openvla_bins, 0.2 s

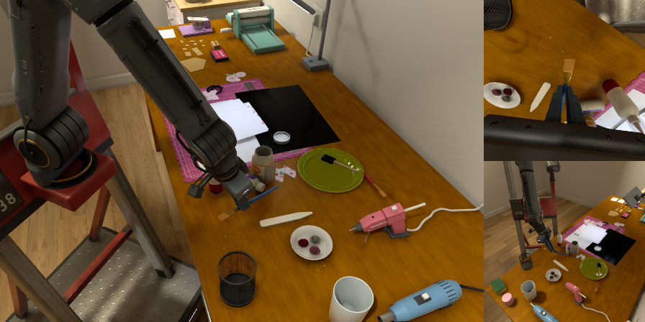R 1 109 965, 22 53 82, -62 -57 54, 9. Camera 1555, 0 -74 -67

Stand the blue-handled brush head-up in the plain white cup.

143 129 99 114 103 123 1
